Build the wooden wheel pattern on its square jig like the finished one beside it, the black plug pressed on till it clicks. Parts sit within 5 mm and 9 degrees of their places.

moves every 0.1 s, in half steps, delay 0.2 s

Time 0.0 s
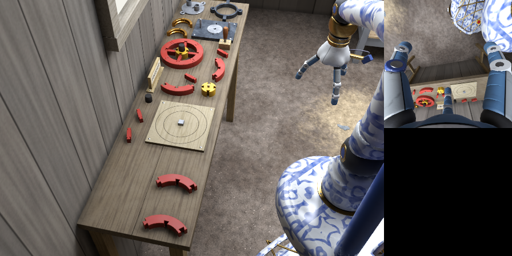C548 R603701468501600500419501442142t500418647i571541647m429541647e607612392

hold
B502499503
B506495512
B513489525
B520484537
B526480548
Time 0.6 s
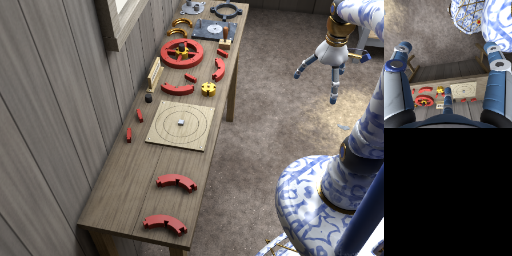C548 R602701470501600500420501440142t500418647i571541647m429541647e607612393

B532477558
B536474567
B540472573
B542470576
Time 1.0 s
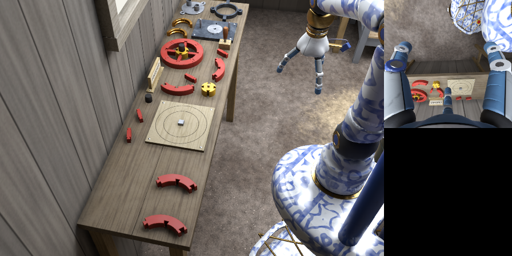C548 R589701481501600501430501428142t500418647i571541647m429541647e606612405

B543469578
B543470578
B542470577
B540472572
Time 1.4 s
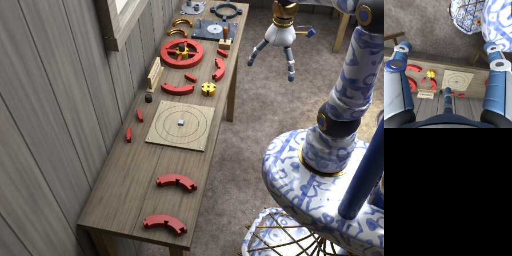C548 R566701494501600501448501415142t500418647i571541647m429541647e600612423

B535474565
B531477557
B526481548
B520485537
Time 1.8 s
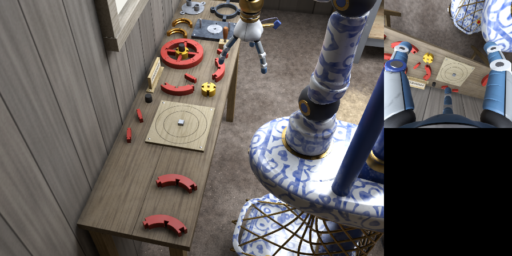C548 R543701501501600501467501406142t500418647i571541647m429541647e591612439

B513490525
B506495512
hold
hold
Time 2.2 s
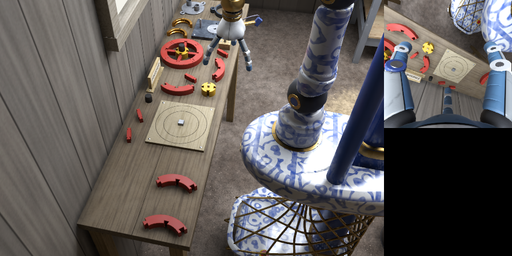C548 R532701503501600501476501403142t500418647i571541647m429541647e585612447

hold
hold
hold
R495516509500506500500t500501500i499500500m501500500
R487532518500514500500t500507500i494497500m506497500
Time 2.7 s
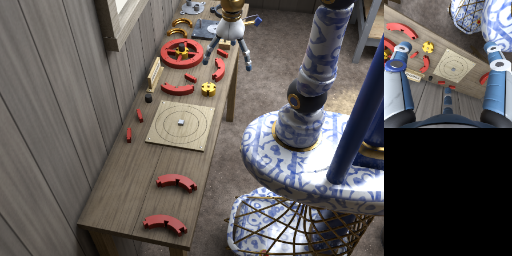C548 R532701503500600501476501403142t500418647i571541647m429541647e584612447

R483544525500520500500t500512500i490494500m510494500
R482550527500522500500t500511500i490494500m510494500
R481552528500522500500t500509499i491495499m509495499
R481552528502522501500t500506500i491495500m509495500
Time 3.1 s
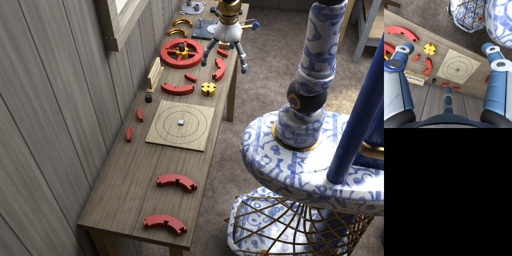C548 R529707506501600500468501405135t500425647i565538647m435538647e581612452

R481552528502522501500t500505500i491494500m509494500
R482550527502522501500t500505500i490494500m510494500
R481552528500522500500t500507500i490494500m510494500
R482552527499522502500t500508500i490494500m510494500
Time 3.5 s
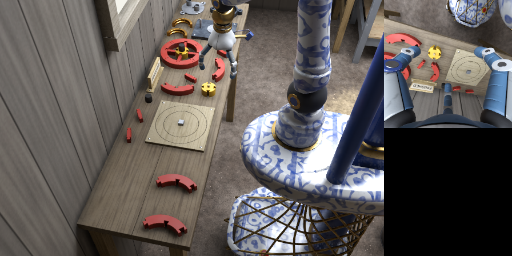C548 R526718512501600500453501412111t500435647i554531647m446531647e574613462

R482552527501522503500t500508500i490494500m510494500
R482550527502522501500t500508500i496498500m504498500
R483552525502520501500t500508500i496498500m504498500
R483554525500520500500t500509500i497498500m503498500
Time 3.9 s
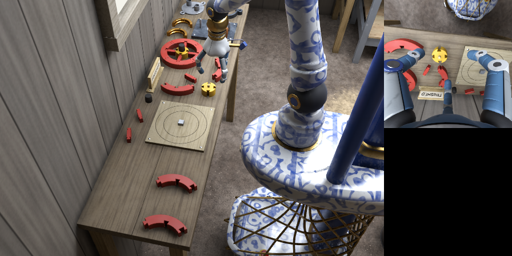C548 R522730517500600500439500421087t500443647i542524647m458524647e566617472

R483554525500520500500t500509500
R484552523502518501500t500512498i484491496m517491496
R488540516502514501500t500501500i499500500m501500500
R495526509t500501500
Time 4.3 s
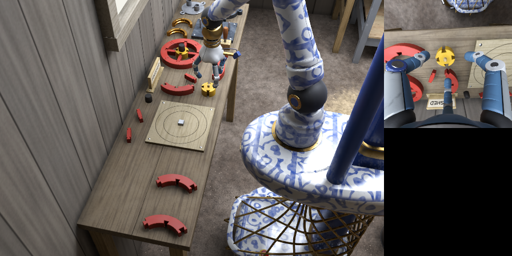C548 R518741523500600499428500431074t500453647i538522647m462522647e558622482

R498512503t500498501
hold
R500500500
R500500500500502500500
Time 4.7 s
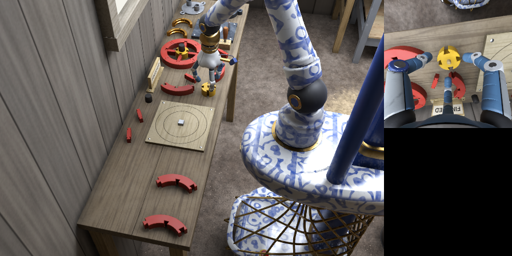C548 R516748525500600500424500435068t500457646i536521647m464521647e555626486

hold
R500498500500500500500
hold
hold
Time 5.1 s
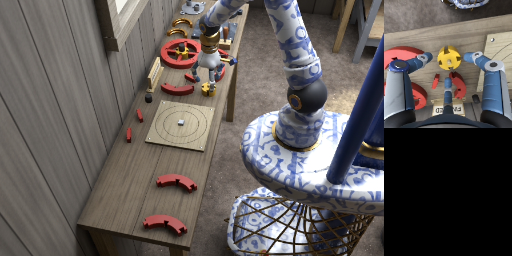C548 R516748525500600500423500436070t500457647i537522647m463522647e554626486

R499514497
R500526496
R499534497
R501532498
R501526498
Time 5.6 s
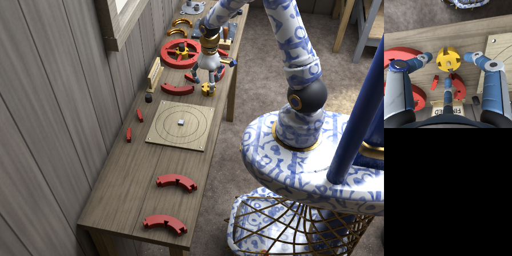C548 R516750525500600500423500436070t500457647i537522647m463522647e553627487

R500520500
R500510500
hold
hold
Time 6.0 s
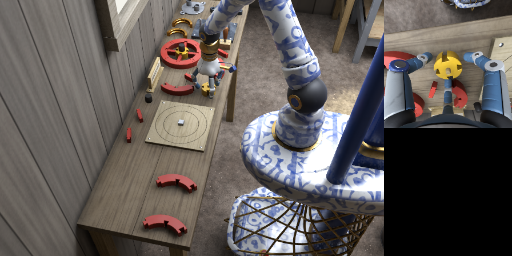C548 R516756525500600500423500436070t500457647i537522647m463522647e551629490

Rt500503500i497498500m503498500
Rt500505500i496497500m504497500
Rt500505500i496497500m504497500
Rt500505500i495497500m505497500
Rt500505500i495497500m505497500
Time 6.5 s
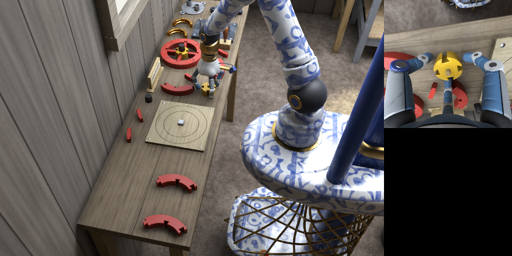C548 R516757525500600500423500436066t500459647i535521647m465521647e551629490

Rt500505500i495497500m505497500
Rt500505500i495497500m505497500
Rt500502500i499500500m501500500
Rt500508497i489494496m511494496
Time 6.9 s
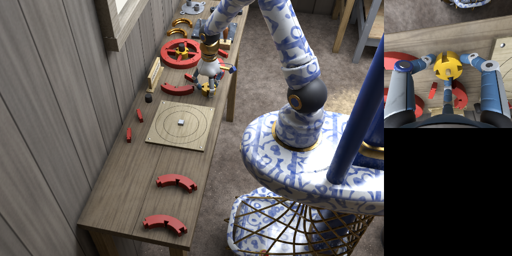C548 R516756525500600500423500436053t500466647i530517647m470517647e551629490

Rt500516494i479488491m521488491
R498498499t500523491i471484486m529483486
R495482492500502500500m528484486
R490466482t500521492
R476460458500504500500
R461460433500506500500
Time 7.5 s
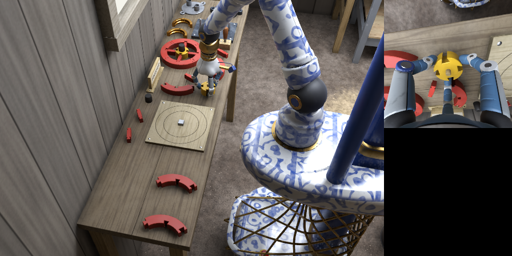C548 R515754524500600500423500436049t500468646i528516646m471516646e551629489

R447468408500508500500
R439476394500508500500
R433488389500510500500
R436498388498510499500
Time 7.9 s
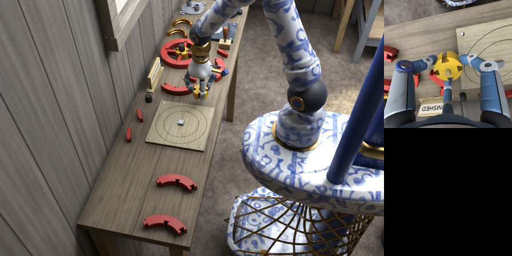C548 R506747508500600500420500440049t500468646i528516646m471516646e551624479

R446506403498508499500
R457512423500506500500
R473516451499504502500
R485516475
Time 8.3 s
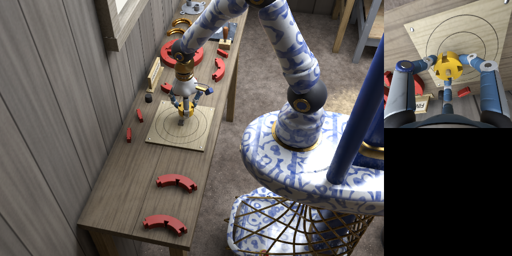C548 R493747487500600501416501445049t500468646i528516646m471516646e545623469

R493510491
hold
hold
hold
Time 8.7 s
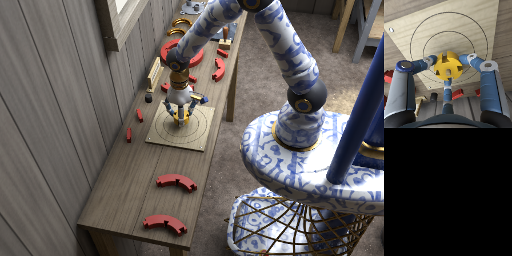C548 R490749481500600500416500446049t500468646i528516646m471516646e541625467

hold
R498502499
R498504499497498501500
R498508499
R500512500500498500500
R500516500
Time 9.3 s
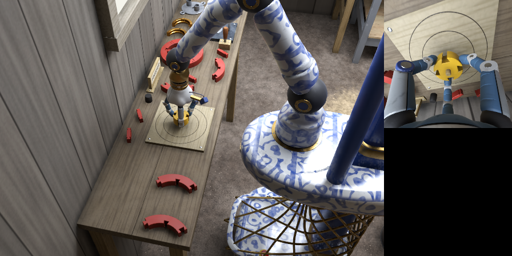C548 R490750481499600500416499446049t500468646i528516646m471516646e541625467

R500516500m528486487
R500512500
hold
R500502500
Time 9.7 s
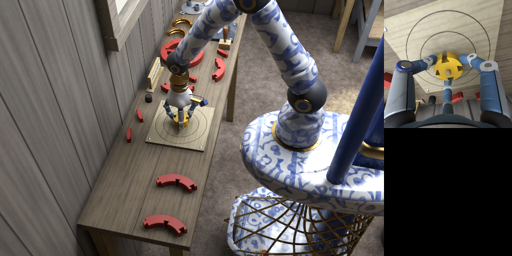C548 R490753481500600500416499445049t500468646i528516646m471516646e539627468

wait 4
R500500500t500511497i485492495m515492495
R500498500t500499500i499500500m501500500
Ri501500500m499500500
R500496500t500499500i501501500m499501500
R500484500t500499500i501501500m499501500
R500474500t500498500i502501500m498501500
